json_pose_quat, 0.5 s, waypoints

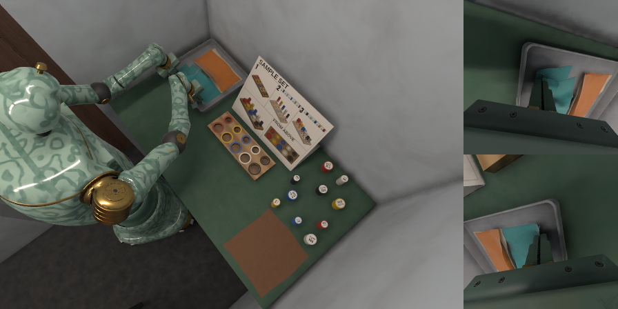R 585 42 28, 35 -6 -93, -93 13 -36, 2. L 606 234 27, 35 -4 -94, 93 -13 35, 2. Base. Camera 212 -571 1164, 23 25 -94, 71 -71 -1
{"right": {"position": [0.585, 0.042, 0.028], "rotation": [0.114, -0.646, 0.742, -0.141], "gripper": 0.002}, "left": {"position": [0.606, 0.234, 0.027], "rotation": [0.131, 0.742, 0.646, 0.121], "gripper": 0.002}, "base": [0.000, 0.000, 0.000]}

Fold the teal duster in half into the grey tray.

{"right": {"position": [0.593, 0.040, 0.042], "rotation": [0.117, -0.645, 0.741, -0.143], "gripper": 0.005}, "left": {"position": [0.615, 0.232, 0.042], "rotation": [0.135, 0.742, 0.645, 0.126], "gripper": 0.000}}
